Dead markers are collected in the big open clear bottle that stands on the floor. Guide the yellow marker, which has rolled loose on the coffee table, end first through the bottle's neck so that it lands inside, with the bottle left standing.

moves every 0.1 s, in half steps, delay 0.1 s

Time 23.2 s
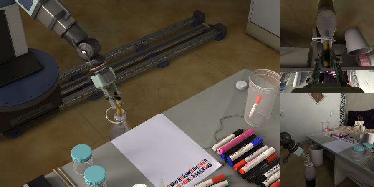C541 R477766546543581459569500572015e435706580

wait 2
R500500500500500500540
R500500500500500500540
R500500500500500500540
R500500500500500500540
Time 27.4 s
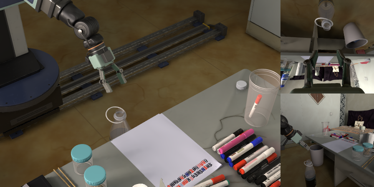C541 R477743546543581459569500572058e433687581

done
